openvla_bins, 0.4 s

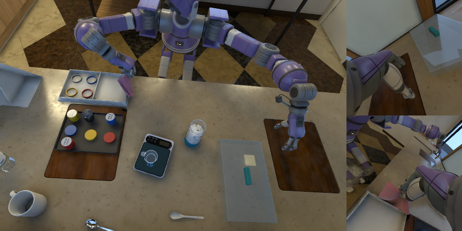R -214 -197 915, -8 50 86, 100 7 5, 0, tips 14 37 125, 25 48 125, 6 49 126, -10 43 55. L 483 98 859, -9 50 86, -12 -86 49, 88, tips 15 5 124, 24 -98 126, 7 -98 125, -10 -40 66. Base. Camera 1697, 9 -50 -86

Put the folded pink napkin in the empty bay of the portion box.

92 136 146 128 128 128 0 128 128 128 128 128 128 128 128 128 128 128 128 128 128 128 128 128 128 233 128 128 128 128 128 128 128 128 128 128 128 128 128 128 128
